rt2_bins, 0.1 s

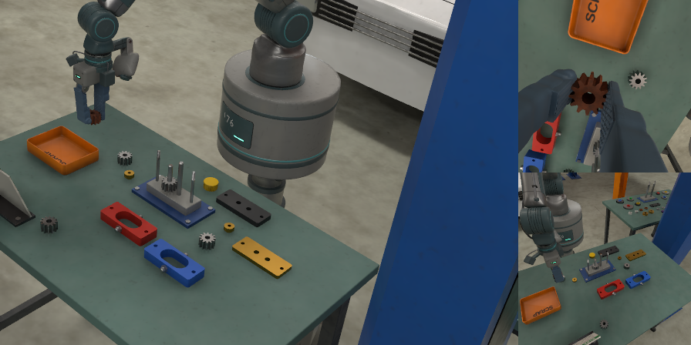R 582 -44 172, 0 1 -100, -98 -20 0, 31. Base. Camera 1401 1419 1170, -57 -60 -56, -77 62 12

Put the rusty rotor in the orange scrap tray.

0 128 128 128 128 128 128 193 134 115 128
